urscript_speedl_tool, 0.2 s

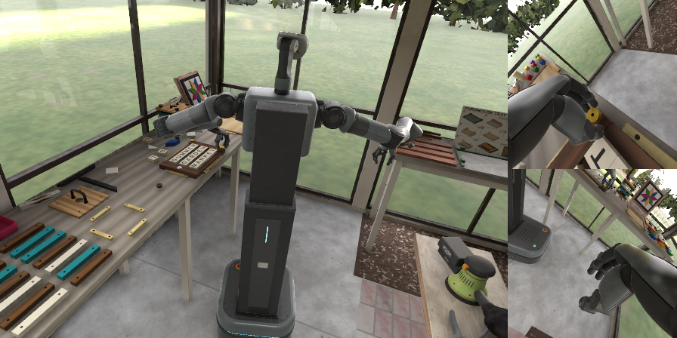R 776 806 1538, 2 100 -1, -94 2 34, 44, tips 17 17 124, 26 77 125, 6 77 124, -13 40 67. L -125 847 1672, -1 100 -2, -67 -2 -74, 34, tips 16 -22 123, 26 -73 124, 6 -73 124, -13 -40 67. Base. Camera 1744, 4 51 86, 100 -8 0

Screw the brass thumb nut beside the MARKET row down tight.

speedl(in_tool([0.000, 0.000, 0.000, 0.00, 0.00, 0.00]), a=5) # right
rq_move(139) # right
set_thumb([0.000, 0.000, 0.000]) # right
set_index([0.000, 0.000, 0.000]) # right
set_middle([0.000, 0.000, 0.000]) # right
set_ring([0.000, 0.000, 0.000]) # right
speedl(in_tool([0.001, -0.005, -0.001, 0.01, 0.02, -1.85]), a=5) # left
rq_move(161) # left
set_thumb([0.000, 0.000, 0.000]) # left
set_index([0.000, 0.000, 0.000]) # left
set_middle([0.000, 0.000, 0.000]) # left
set_ring([0.000, 0.000, 0.000]) # left
set_base([0.000, 0.000, 0.00])
